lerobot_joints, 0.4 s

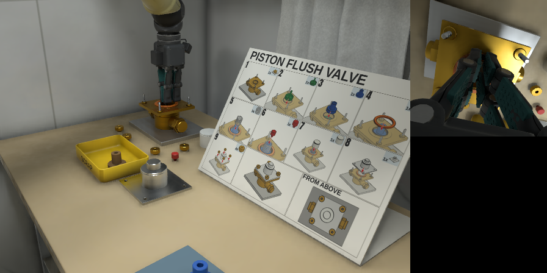R joints 112 -15 36 55 -31 -63 43, 870 233 99, -1 1 -100, 2 -100 -1, 6. Torso joints 598. Camera 332 -757 437, 51 77 -38, 83 -55 0
{"j1.pos": 111.7, "j2.pos": -15.4, "j3.pos": 36.4, "j4.pos": 54.8, "j5.pos": -31.5, "j6.pos": -63.0, "j7.pos": 43.0, "grip.pos": 6, "t1.pos": 597.7}

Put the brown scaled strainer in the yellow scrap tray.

{"j1.pos": 113.2, "j2.pos": -15.2, "j3.pos": 36.8, "j4.pos": 54.9, "j5.pos": -30.7, "j6.pos": -64.3, "j7.pos": 42.7, "grip.pos": 0, "t1.pos": 597.8}
